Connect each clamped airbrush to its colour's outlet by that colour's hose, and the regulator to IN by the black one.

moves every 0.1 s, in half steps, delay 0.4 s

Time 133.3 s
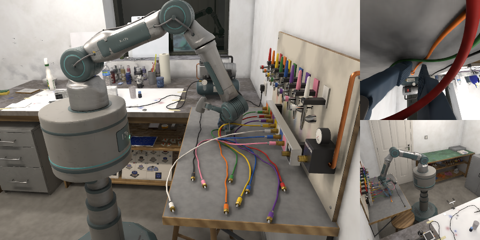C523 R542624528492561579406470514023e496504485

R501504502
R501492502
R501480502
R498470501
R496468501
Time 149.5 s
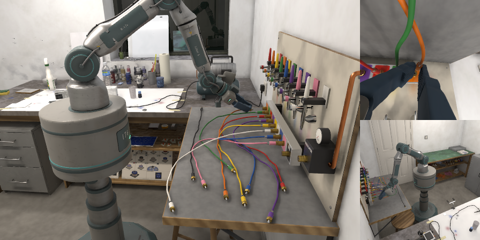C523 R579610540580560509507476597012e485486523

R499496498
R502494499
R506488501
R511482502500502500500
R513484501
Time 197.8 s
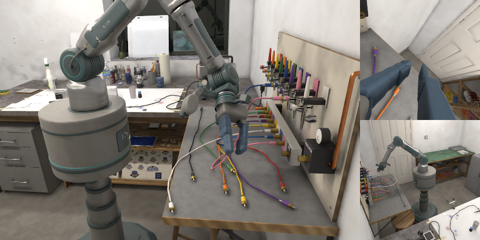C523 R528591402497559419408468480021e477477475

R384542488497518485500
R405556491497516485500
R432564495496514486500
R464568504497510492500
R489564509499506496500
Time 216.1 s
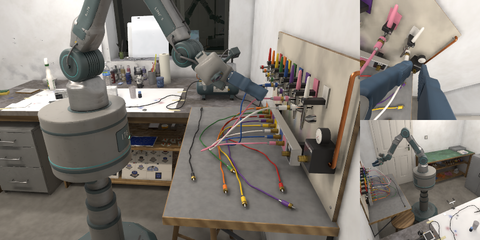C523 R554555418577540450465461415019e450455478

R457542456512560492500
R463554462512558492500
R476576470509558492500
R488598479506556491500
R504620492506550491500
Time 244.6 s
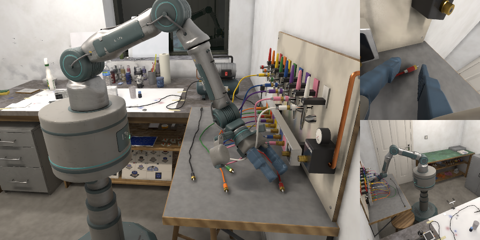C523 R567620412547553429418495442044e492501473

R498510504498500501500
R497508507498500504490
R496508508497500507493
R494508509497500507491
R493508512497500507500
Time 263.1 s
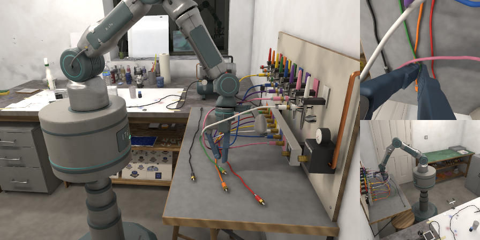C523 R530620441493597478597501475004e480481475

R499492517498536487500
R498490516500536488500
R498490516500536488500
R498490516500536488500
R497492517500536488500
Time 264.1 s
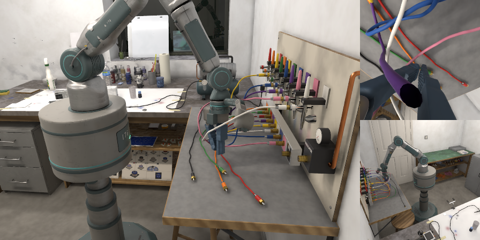C523 R530617449499598479558483420004e477475479

R496488508501538490500
R494486506501538490500
R493486504501538490500
R494488502501538490500
R491488501501540490500
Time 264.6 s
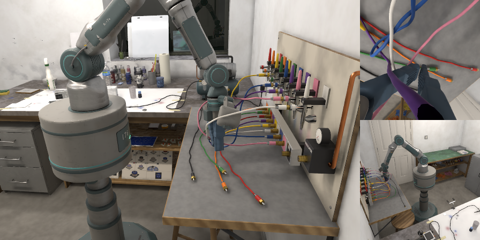C523 R529615452502598480530480407004e475473481

R490486499501542490500
R486486500500544488500
R483484497499546484500
R482484495498550482500
R480486494496554476500
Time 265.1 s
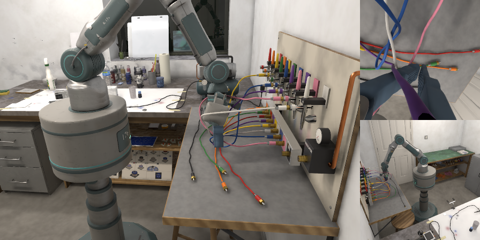C523 R529612453501598479495479402003e474471482

R477486494496556472500
R476484492495556470500
R493482493495552474500
R503488498498548482500
R503488498498544487500
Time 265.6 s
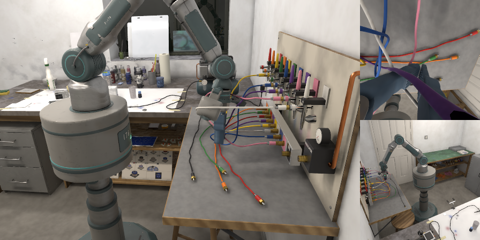C523 R530609453494598479467478408003e473471483

R496486498500540488500
R492484498498540489500
R492484498499538491500
R496486501500530493500
R497492499499522496500
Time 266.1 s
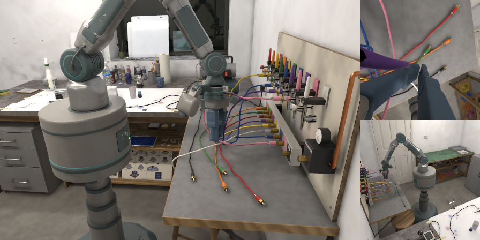C523 R526605452500597477430483431004e469467483

R497494499499512498500
R498496501499504498500
hold
R497498502
hold
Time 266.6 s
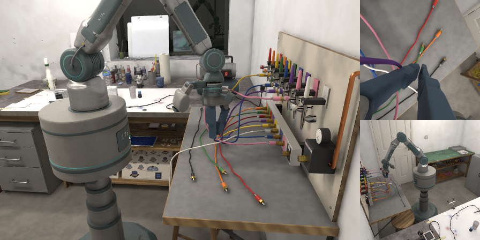C523 R525602451500597476412489455004e467465483

hold
hold
hold
hold
hold
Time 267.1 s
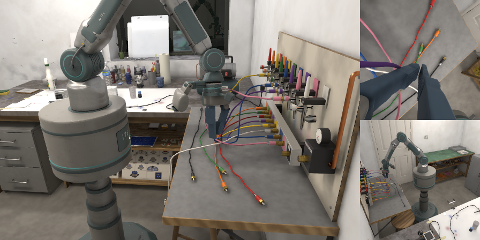C523 R525602451500597475411489456004e467465483

hold
hold
hold
hold
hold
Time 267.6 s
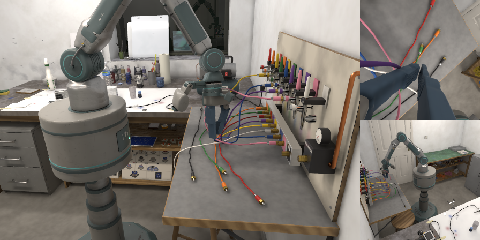C523 R525602451500597475411489456004e467465483

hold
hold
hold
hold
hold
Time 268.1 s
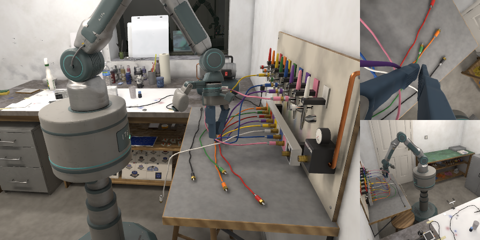C523 R525602451500597475411489456004e467465483

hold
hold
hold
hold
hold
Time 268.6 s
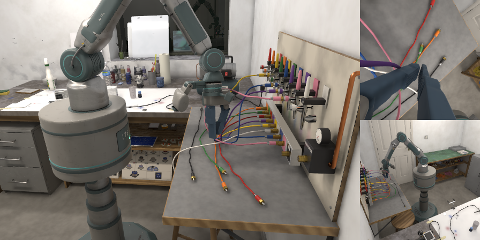C523 R525602451500597475411489456004e467465483

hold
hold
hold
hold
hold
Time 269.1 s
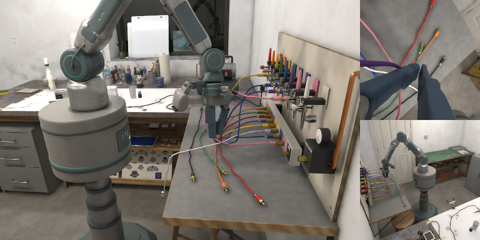C523 R525602451500597475411489456004e467465483

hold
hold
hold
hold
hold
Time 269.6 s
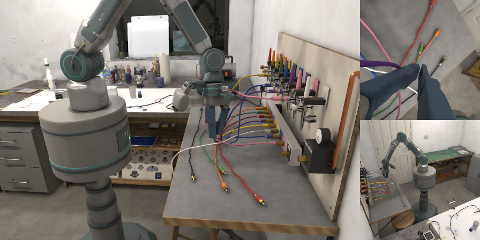C523 R525602451500597475411489456004e467465483

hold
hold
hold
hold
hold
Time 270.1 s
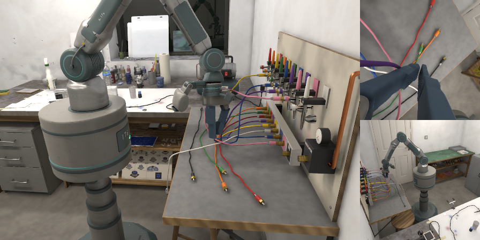C523 R525602451500597475411489456004e467465483

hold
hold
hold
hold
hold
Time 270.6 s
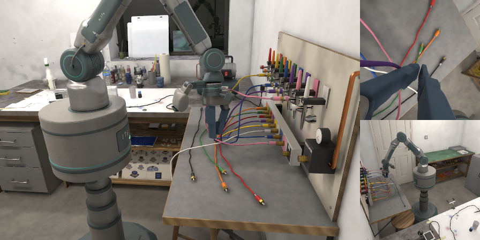C523 R525602451500597475411489456004e467465483

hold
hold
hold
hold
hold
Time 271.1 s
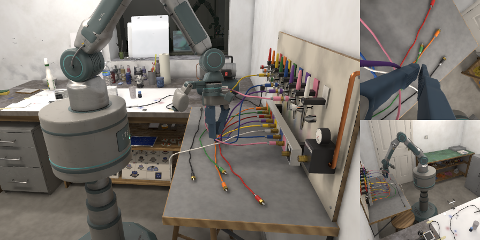C523 R525602451500597475411489456004e467465483

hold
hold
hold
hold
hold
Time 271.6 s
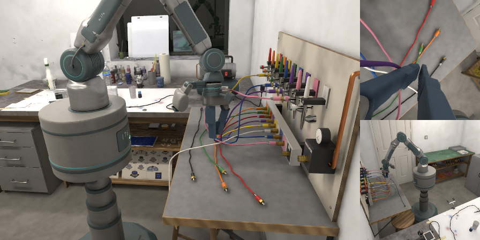C523 R525602451500597475411489456004e467465483

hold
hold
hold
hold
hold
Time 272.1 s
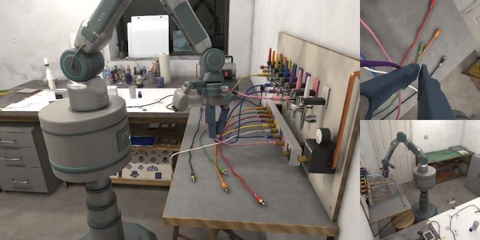C523 R525602451500597475411489456004e467465483

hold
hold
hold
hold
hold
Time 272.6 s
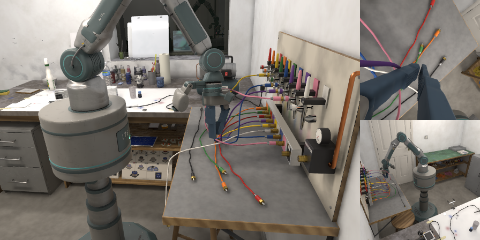C523 R525602451500597475411489456004e467465483

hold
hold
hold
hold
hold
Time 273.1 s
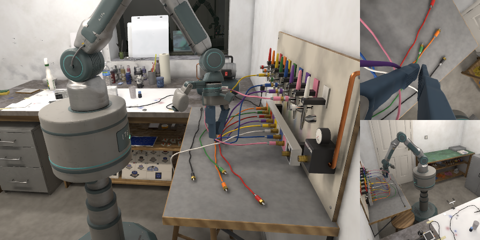C523 R525602451500597475411489456004e467465483

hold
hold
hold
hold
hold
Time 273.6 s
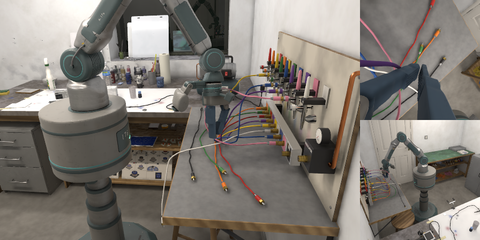C523 R525602451500597475411489456004e467465483

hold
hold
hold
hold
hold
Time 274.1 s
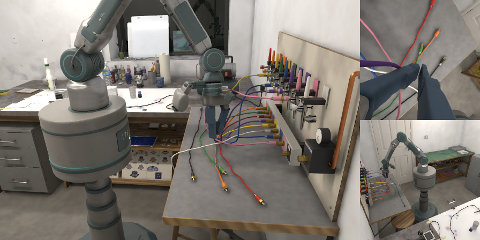C523 R525602451500597475411489456004e467465483

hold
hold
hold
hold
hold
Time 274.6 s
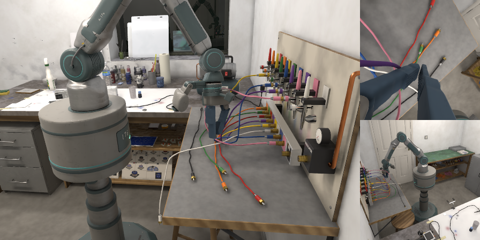C523 R525602451500597475411489456004e467465483

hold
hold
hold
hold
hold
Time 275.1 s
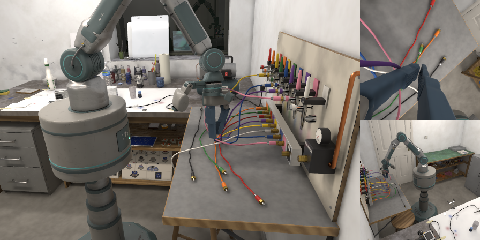C523 R525602451500597475411489456004e467465483

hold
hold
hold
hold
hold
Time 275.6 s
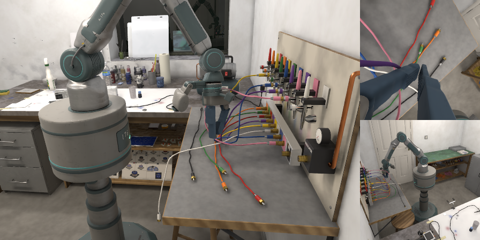C523 R525602451500597475411489456004e467465483

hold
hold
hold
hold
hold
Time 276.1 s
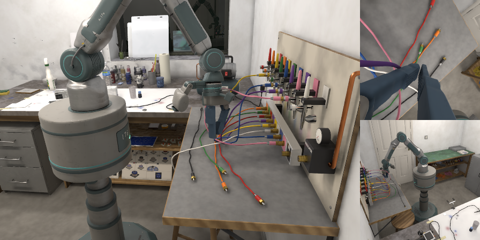C523 R525602451500597475411489456004e467465483

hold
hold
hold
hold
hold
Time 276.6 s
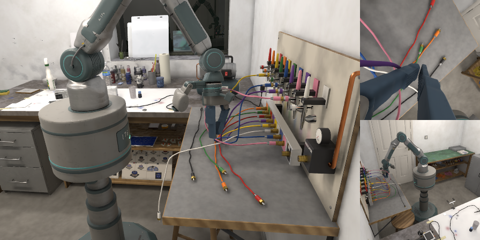C523 R525602451500597475411489456004e467465483

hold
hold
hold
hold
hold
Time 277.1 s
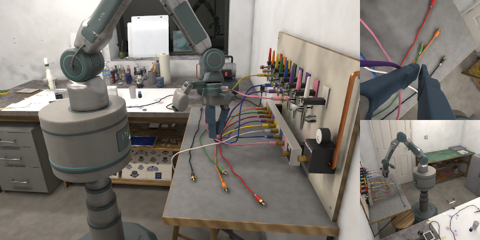C523 R525602451500597475411489456004e467465483

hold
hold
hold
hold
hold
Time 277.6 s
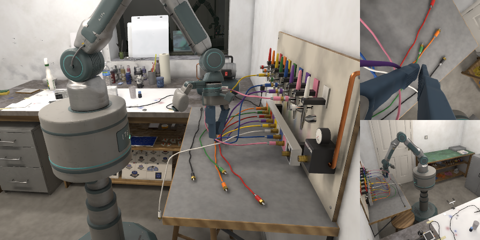C523 R525602451500597475411489456004e467465483

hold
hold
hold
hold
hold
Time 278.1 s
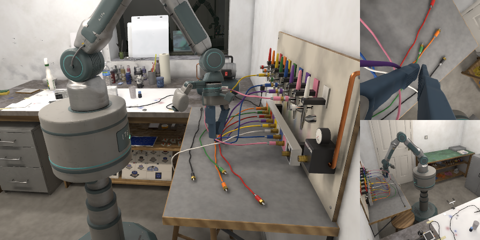C523 R525602451500597475411489456004e467465483

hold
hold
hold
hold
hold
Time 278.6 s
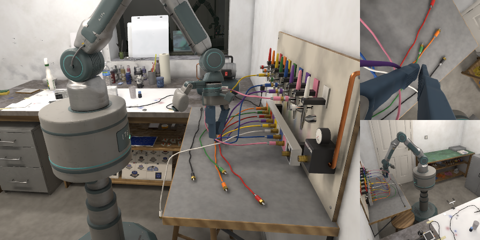C523 R525602451500597475411489456004e467465483

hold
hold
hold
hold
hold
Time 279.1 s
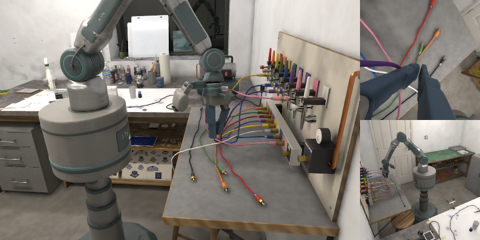C523 R525602451500597475411489456004e467465483

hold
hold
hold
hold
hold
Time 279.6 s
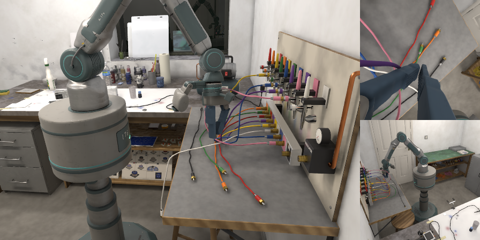C523 R525602451500597475411489456004e467465483

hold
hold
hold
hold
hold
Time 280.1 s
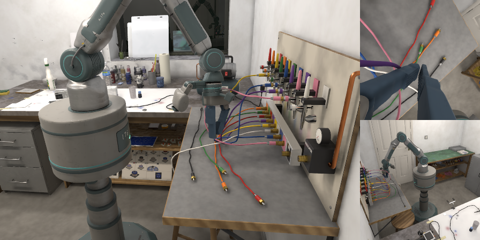C523 R525602451500597475411489456004e467465483

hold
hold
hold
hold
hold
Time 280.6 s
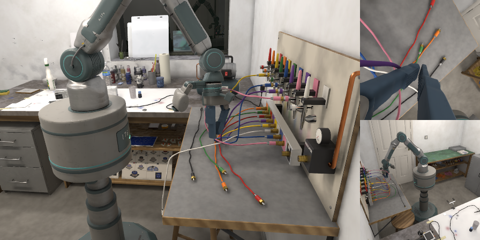C523 R525602451500597475411489456004e467465483

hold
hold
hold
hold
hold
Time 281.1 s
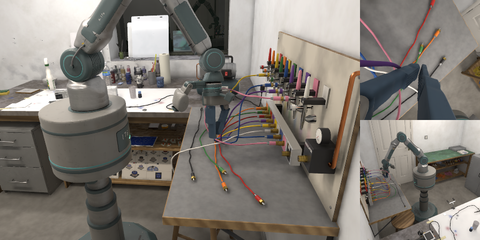C523 R525602451500597475411489456004e467465483

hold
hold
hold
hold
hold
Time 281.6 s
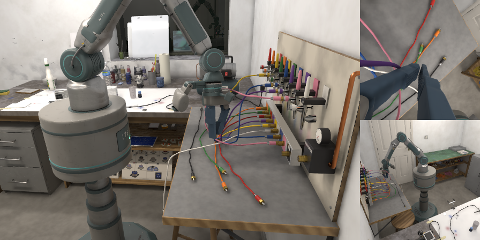C523 R525602451500597475411489456004e467465483

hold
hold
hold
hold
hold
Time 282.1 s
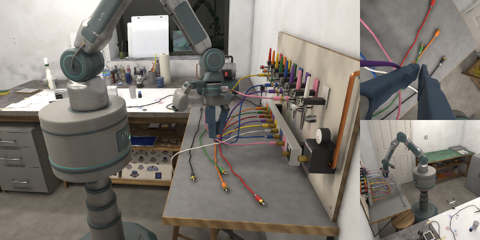C523 R525602451500597475411489456004e467465483

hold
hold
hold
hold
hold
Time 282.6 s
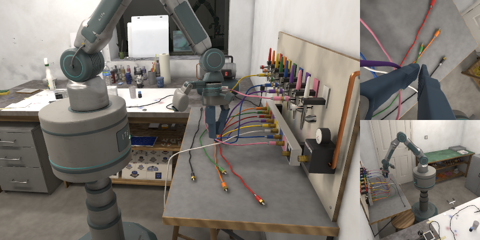C523 R525602451500597475411489456004e467465483

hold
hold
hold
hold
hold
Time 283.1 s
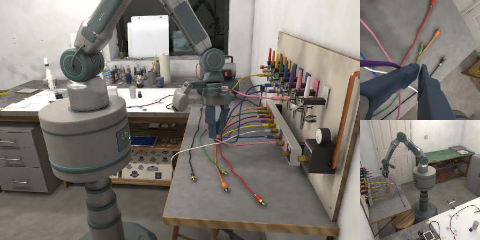C523 R525602451500597475411489456004e467465483

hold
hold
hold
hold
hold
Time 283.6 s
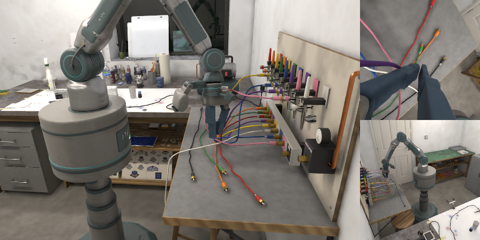C523 R525602451500597475411489456004e467465483

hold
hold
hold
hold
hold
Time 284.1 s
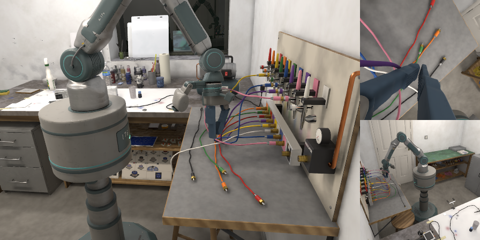C523 R525602451500597475411489456004e467465483

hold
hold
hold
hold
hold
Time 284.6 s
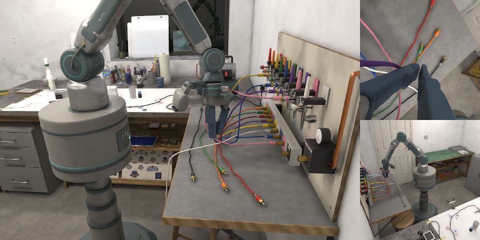C523 R525602451500597475411489456004e467465483

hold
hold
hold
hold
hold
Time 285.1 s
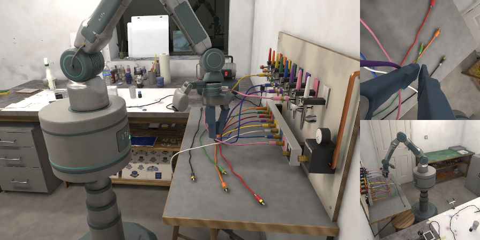C523 R525602451500597475411489456004e467465483

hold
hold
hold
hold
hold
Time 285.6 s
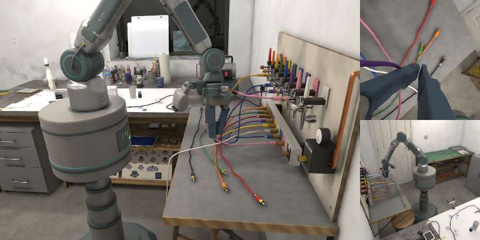C523 R525602451500597475411489456004e467465483

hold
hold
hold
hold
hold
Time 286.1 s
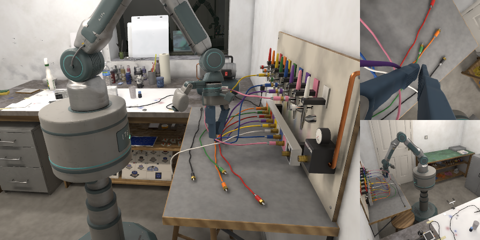C523 R525602451500597475411489456004e467465483

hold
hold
B496499500
B485496500
B470491500
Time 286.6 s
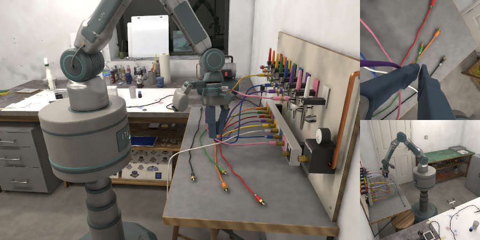C523 R525602451500597475411489456004e467465483

B457487500
B447484500
B442483500
B442483500
B447485500
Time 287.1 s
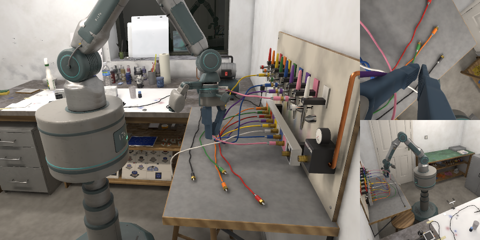C523 R520603450500597475411489456004e461465483

B456487500
B469491500
B484495500
hold
hold
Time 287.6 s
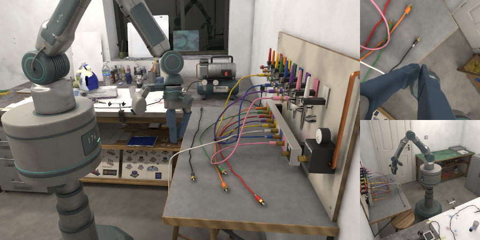C523 R489602445501597475411489456004e432465478

hold
hold
hold
hold
hold
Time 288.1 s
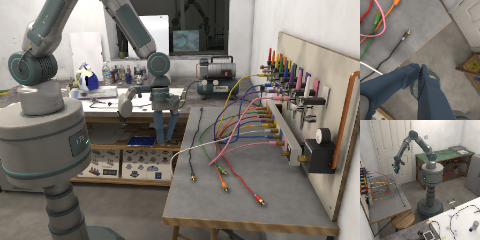C523 R481603444500597475411489456004e424465476

hold
hold
R494504506494494502540
R490514514487488502540
R487524520479482502540
